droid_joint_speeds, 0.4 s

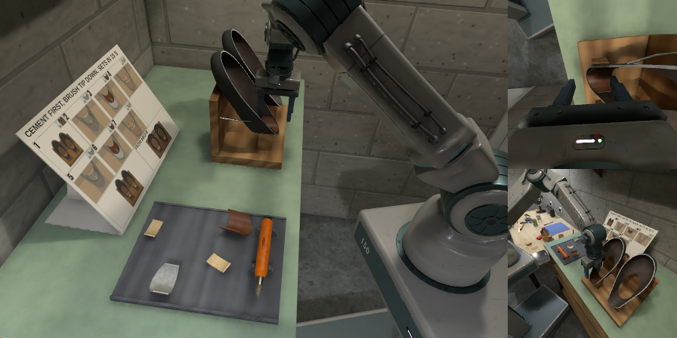R joints 26 50 -60 101 49 60 4, 271 -475 138, -1 0 -100, 95 -30 -1, 66. Torso joints 554. Camera 501 311 665, -17 -73 -66, -98 19 4

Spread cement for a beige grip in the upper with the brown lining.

[-0.33, -0.37, -0.09, 0.34, -0.21, 0.27, 0.17, 0.40, 0.000]
